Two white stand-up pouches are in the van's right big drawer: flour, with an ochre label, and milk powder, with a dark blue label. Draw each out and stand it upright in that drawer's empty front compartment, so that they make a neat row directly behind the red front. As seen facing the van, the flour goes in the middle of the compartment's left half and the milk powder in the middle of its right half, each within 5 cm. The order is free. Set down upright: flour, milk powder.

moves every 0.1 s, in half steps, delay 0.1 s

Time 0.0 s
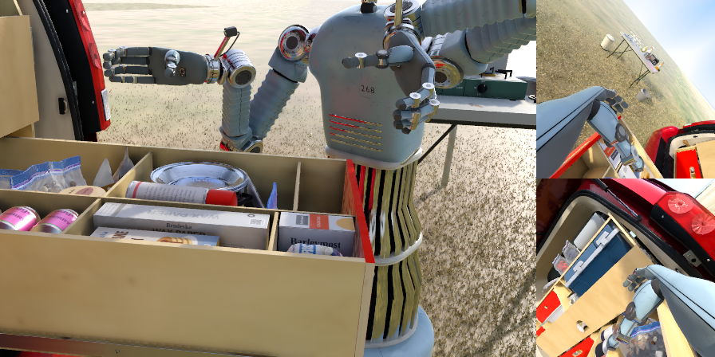C519 R438541527478510403403489521108t516523626i525655627m507655627r489656622l472656603e488603606 L543533454412519457453463580108t516477626i525345627m507345627r489344622l472344603e633495491

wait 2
L503504499503500499500
L506510496508498502500
L511516494514496502500
L514524493519496502500
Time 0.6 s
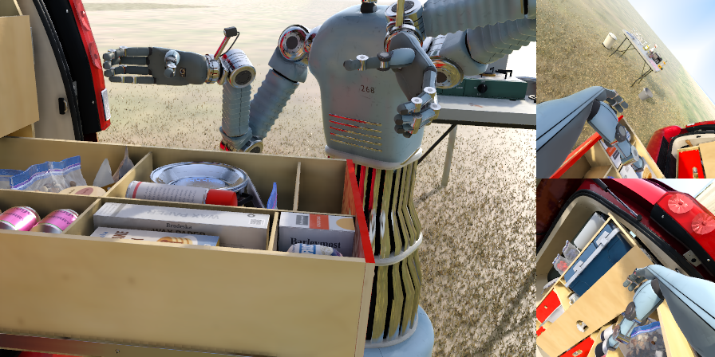C519 R438541527478510403403489521108t516523626i525655627m507655627r489656622l472656603e488603606 L545535453412521457452458577108t516477626i525345627m507345627r489344622l472344603e635496491

L514530493524496505500e519508507
L515536496530496507500e523510508
L515540500537496510500e525518507
L511544505542496513500
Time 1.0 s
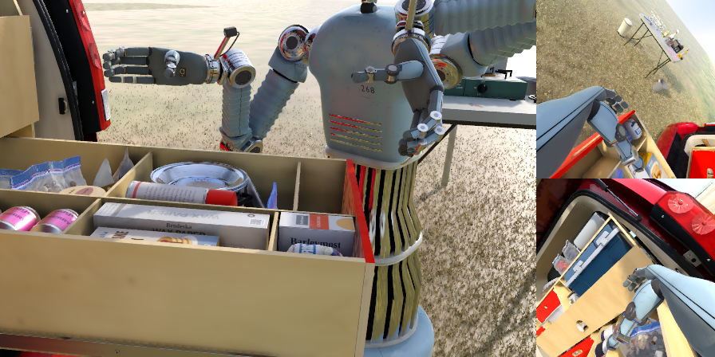C519 R438541527478510403403489521108t516523626i525655627m507655627r489656622l472656603e488603606 L547542452413525459452443566108t516477626i525345627m507345627r489344622l472344603e638497492

L504544511546496519500
L493542519552498526500
L483534527555498534500
L470520532559500540500e528546497
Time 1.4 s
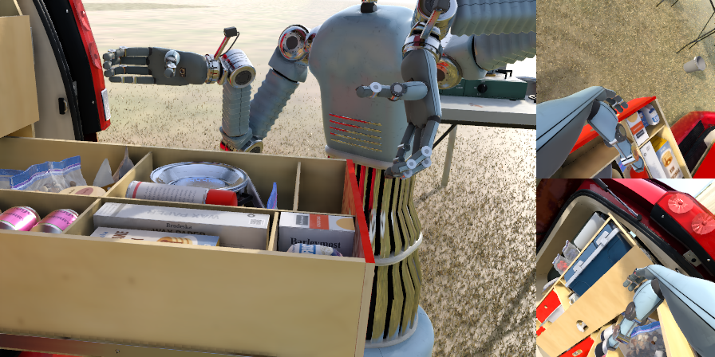C519 R438541527478510403403489521108t516523626i525655627m507655627r489656622l472656603e488603606 L547552456409524466464415538108t516477626i525345627m507345627r489344622l472344603e645504493

L457506535561502548500
L440486539567502560500e519564491
L436464530567500564500e512566488
L432442519565498570500e507572485
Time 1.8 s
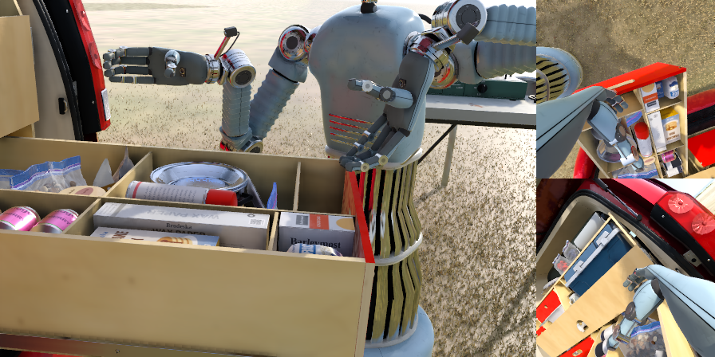C519 R438541527478510403403489521108t516523626i525655627m507655627r489656622l472656603e488603606 L536550463404501472502400492108t516477626i525345627m506345627r489344622l472344603e650515493

L433424507565496574500e495572482
Re501502498 L437410489569492576500e484576477
L443404465571490575500e473580472
L450408446571486570500e461574469
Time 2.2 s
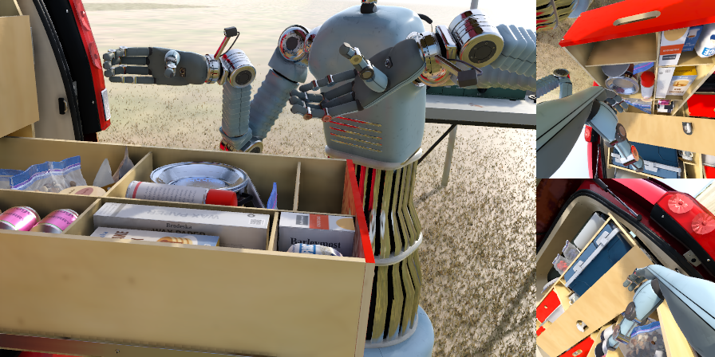C519 R438541527478510403403489521108t516523626i525655627m507655627r489656622l472656603e488603606 L522531462416467457553433448108t516477626i525345627m506345627r489344622l472344603e649530489

Re501498503 L454422428574482563500e451570468
L452444414578482556500e438564467
L444472410580482546500e427556466
R500502500 L432506414582482533500e420548468
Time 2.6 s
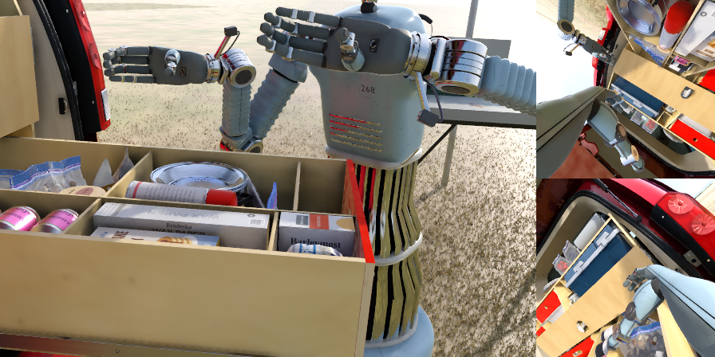C519 R438540527478510403403489521108t516523626i525655627m507655627r489656622l472656603e488603606 L513516443440468426578500437108t516477626i525345627m506345627r489344622l472344603e638544481

L417534427583486521500e410540470
L403560448580490508500e407528472
L390578476576494498500e403516475
L381594509573500485500e401506481
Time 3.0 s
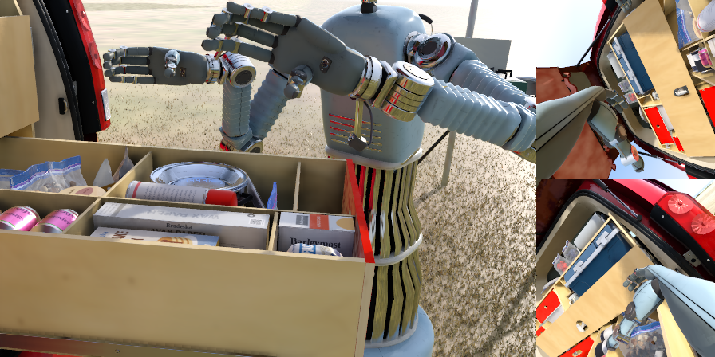C519 R438541527478510403403489521108t516523626i525655627m507655627r489656622l472656603e488603606 L490530428451519415581546464108t516477626i525345627m506345627r489344622l472344603e613553473

L379596539568506476500e399494484
L382592565563512469500e399484489
L388580580559514468500e397474494
L399558590556512469500e399460500
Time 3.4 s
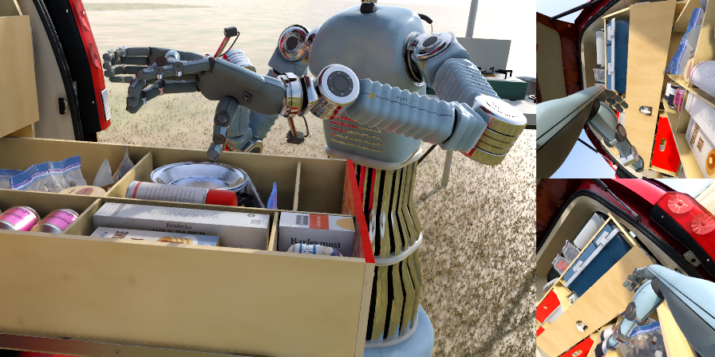C519 R438541527478510403403489521108t516523626i525655627m507655627r489656622l472656603e488603606 L467551438455561435588543479108t516477626i525345627m506345627r489344622l472344603e596553471

L414532590554510470500e403450504
L428508584548508472500e410446509
L440494578542504475500e419446513
L450484574537502477500e430446518
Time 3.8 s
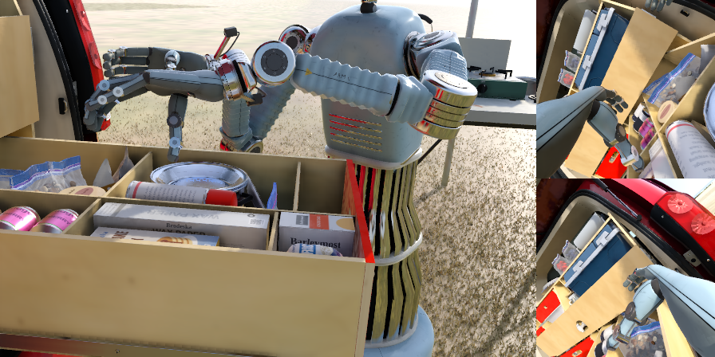C519 R438541527478510403403489521108t516523626i525655627m507655627r489656622l472656603e488603606 L448558460471591471596527489108t516477626i525345627m506345627r489344622l472344603e570540473

L460482572532502479500e438448520
L469480567526502481500e448452522
L479482561521502483500e455458521
L484480554517502486500e465462519
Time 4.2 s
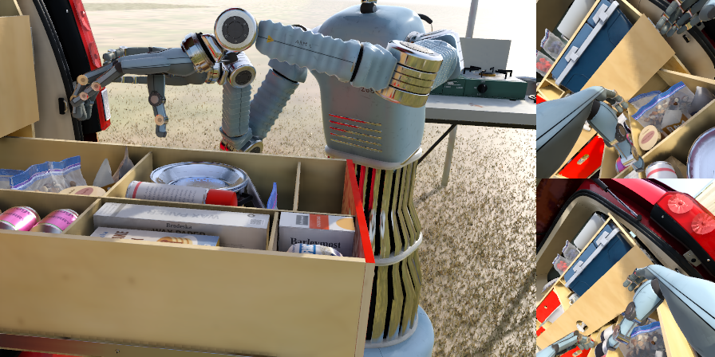C519 R438541527478510403403489521108t516523626i525655627m507655627r489656622l472656603e488603606 L442555475484598489599515491108t516477626i525345627m506345627r489344622l472344603e561531476

L488482545513502486500e469470519
L490486535510500489500e477476516
L495488526508500493500e483482512
L498492514e490488507
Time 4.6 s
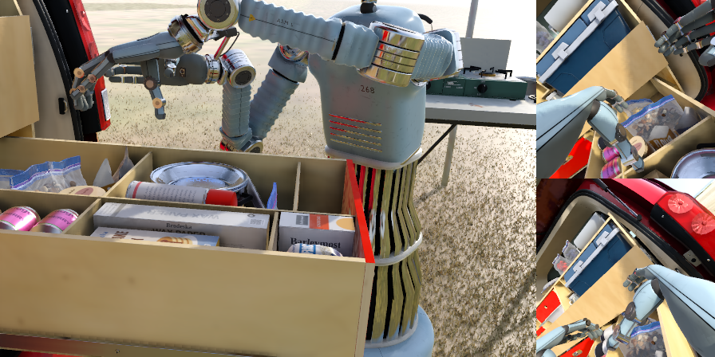C519 R438541527478510403403489521108t516523626i525655627m507655627r489656622l472656603e488603606 L440552484494600499599506492108t516477626i525345627m506345627r489344622l472344603e553524480

L499496506
hold
hold
R499500502e493498510 L499500502t500499500i500501500m500501500r500501500l500501501
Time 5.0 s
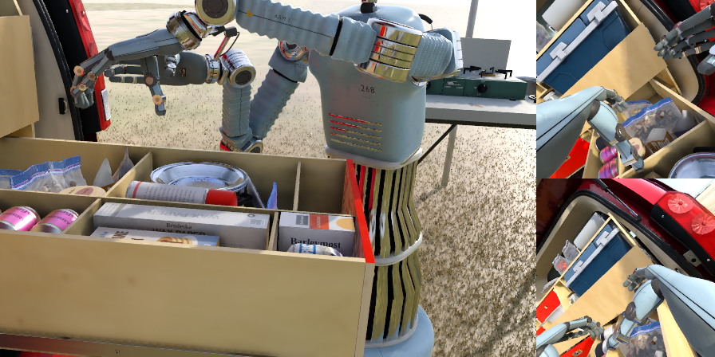C519 R438541527478510403403489521108t516523626i525655627m507655627r489656622l472656603e488603606 L440551486495600500600505492108t516477626i525345627m506345627r489344622l472344603e552523481

R493512510500492500500e467482562 L489510506t500492502i500512500m500512500r500512500l500507503
R486526520500486500500e442456625 L477524511t500490502l500509503
R481538535500478500500e444428673 L467536518501500498500t500489500i500512500m500512500r500512500l500511501
R484544545500474500500e487432672 L462542520t500490499i500512500m500512500r500512500l500511499
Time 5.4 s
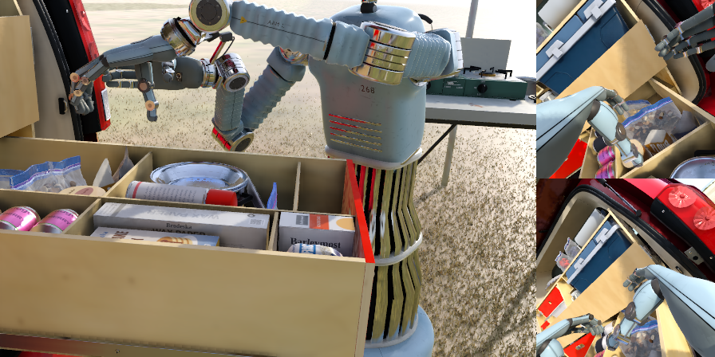C519 R436545530485510402402488513108t516523626i525655627m507655627r489656622l472656603e482599619 L436555487495600500600505492097t516470628i525356627m506356627r489355622l472353607e550524482

R486550560500472500500e534444659 L466554517t500489499i500512500m500512500r500512500l500511499
R490552575500470500500 L469562514t500493500i500512500m500512500r500512500l500512500
R498546585500472500500 L478556510501500503500i500512500m500512500r500512500l500512500
R505538588500478500500 L488542508t500495499i500505500m500505500r500505500l500505500
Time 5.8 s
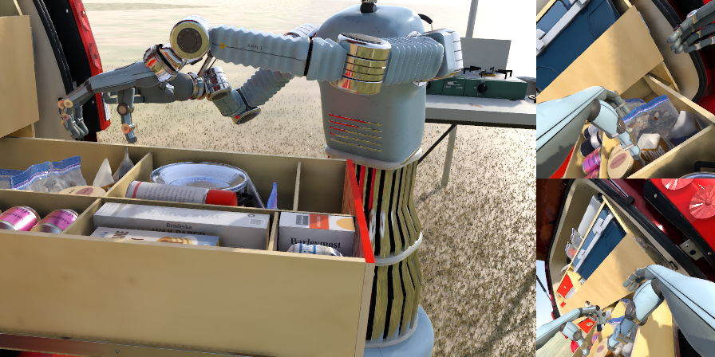C519 R434557547510510401401489489108t516523626i525655627m507655627r489656622l472656603e490581663 L428569491495600501600505492070t516459628i525372627m506372627r489371622l473370606e542531489

R508528574500484500500 L495524502t500492500i500505500m500505500r500505500l500505500
R507518556500488500500 Lt500488500i500503500m500503500r500503500l500502500
R505512533 Lt500489500
R501504512 Lt500499500i500503500m500502500
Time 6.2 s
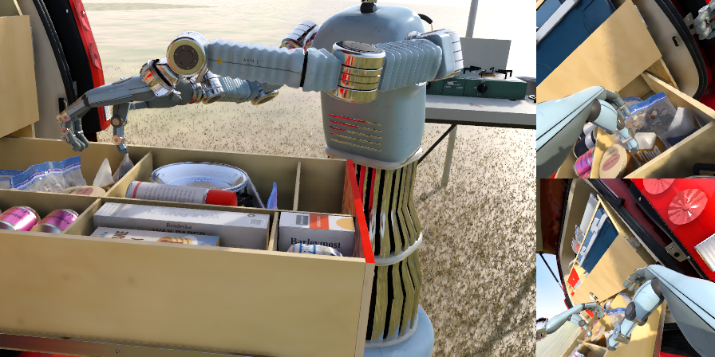C519 R435561559519511402403489480108t516523626i525655627m507655627r489656622l472656603e500573674 L427572491495600501599505492056t516449628i525377627m506376627r489376622l473374606e541533490

R500500500500500500500 Lt500495501i500506500m500504500
R500500500 Lt500497500i500502500m500501500
Lt500492500i500503500m500502500
L502500501t500499499i500496500m500498500
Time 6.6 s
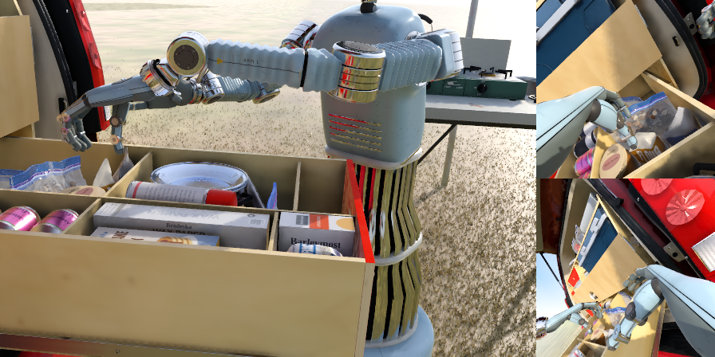C519 R435562560520510402403489479108t516523626i525655627m507655627r489656622l472656603e501572675 L427572491495600501599505492047t516443628i525381627m506379627r489377622l473374606e541533490

Li500497500
L503504499t500496499i500505500m500505500r500507500l500507500
L501518498t500496499i500505500m500505500r500510500l500510500
L500534500t500495500i500505500m500505500r500505500l500505500
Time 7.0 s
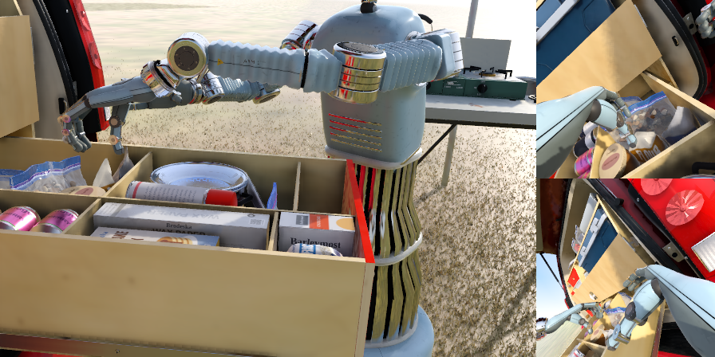C519 R435562560519510402403489480108t516523626i525655627m507655627r489656622l472656603e501572675 L428573491495600501599505492043t516441627i525382627m506381627r489380622l472378606e541534489

R501500498 L500544500t500495499i500504500m500505500r500505500l500504500
L500546500t500498500i500502500m500501500r500502500
L500548500t500493499i500505499m500502499
L502546501t500497500i500502500m500501500
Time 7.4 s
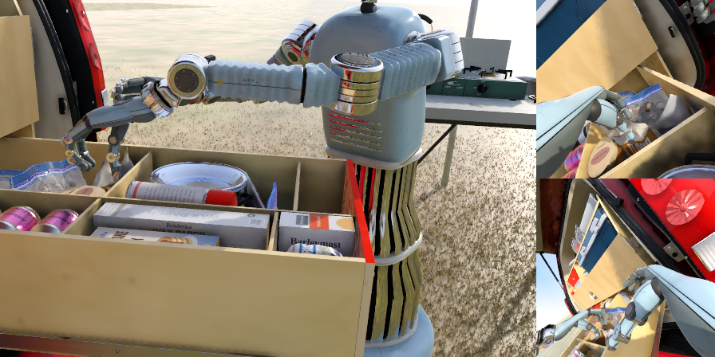C519 R435562559519510402403489480108t516523626i525655627m507655627r489656622l472656603e501573675 L427582491495600501599505492034t516436627i525386627m506385627r489386622l472383606e541539490

L502542501t500493499i500505499m500503499
L500536500t500501500i500499501m500502501
L500520500t500502500
Lt500504501
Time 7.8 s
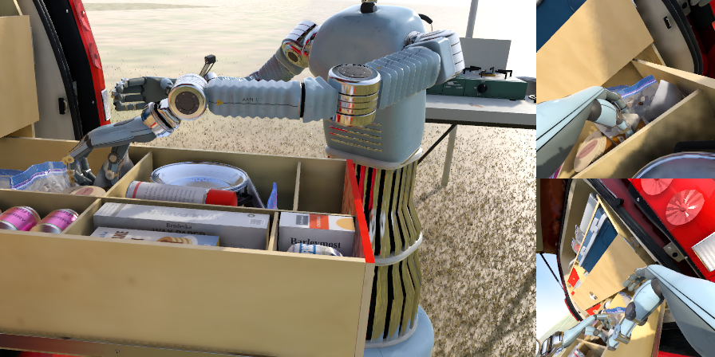C519 R436562559519510402403489480108t516523626i525655627m507655627r489656622l472656603e501572675 L427591491494600501599506491027t516432626i525389627m506387627r489387622l472384606e541544491

Lt500503500i500499500
hold
hold
Lt500497501i500505500m500505500r500505500l500505500
Lt500495501
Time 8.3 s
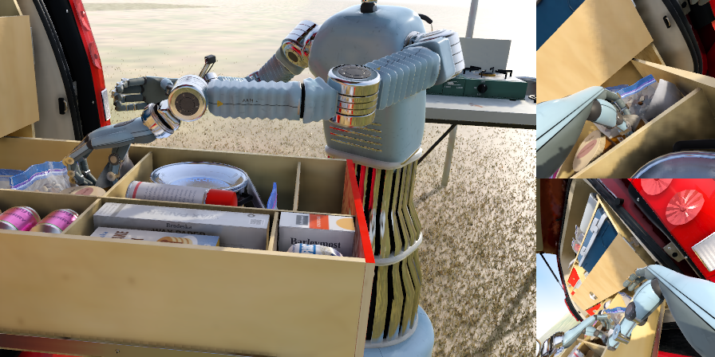C519 R436562559519510402403489480108t516523626i525655627m507655627r489656622l472656603e501573675 L427591491494600501599506492031t516434626i525387627m506387628r489387622l472384606e541544491

Li500505500m500505500r500505500l500505500
Lt500493499i500505500m500505500r500505500l500505500
Lt500496500i500505499m500505499r500505500l500505500
Lt500500501i500505499m500506499r500505500l500505500
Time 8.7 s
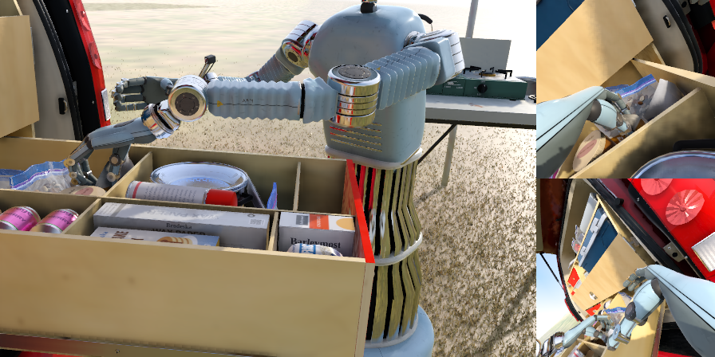C519 R436562559519510402403489480108t516523626i525655627m507655627r489656622l472656603e501573675 L427591491495600501599506492023t516431628i525391628m506392628r489392623l472390606e541544491

Lt500501501i500506500r500505500l500505500
Lm500505500r500505500l500505500
Li500505500m500505500r500505500l500505500
Li499506500m500505500r500505500l500505500
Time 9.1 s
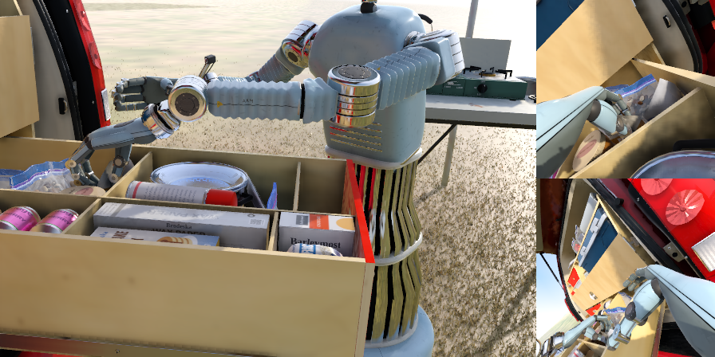C519 R436562559519510402403489480108t516523626i525655627m507655627r489656622l472656603e501573675 L427591491494600501599506491019t516432629i525396628m506397628r489398623l472397606e541544491

Li499506499m500506499r500505500l500505500
Li500506499m500506499r500505499l500505500
Li500506499m500506499r500506499l500505500
Lm500505500l500505500
